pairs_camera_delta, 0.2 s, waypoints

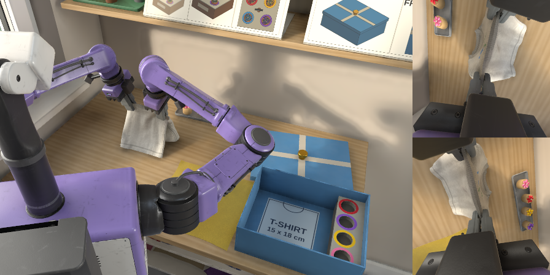R -142 -74 1185, 0 51 86, 44 -77 45, 7. L -250 -107 1223, 24 58 78, -37 80 -48, 8. Base. Camera 841, 1 -77 -64

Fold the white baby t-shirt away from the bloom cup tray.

R: position x=+4 y=-19 z=-3 rotation rx=+2.6 ry=+1.4 rz=-0.8 grip=-1 | L: position x=+5 y=-19 z=-3 rotation rx=+2.8 ry=+0.5 rz=-1.3 grip=-2 | base forward=+0 left=+0 turn_left=+0.0
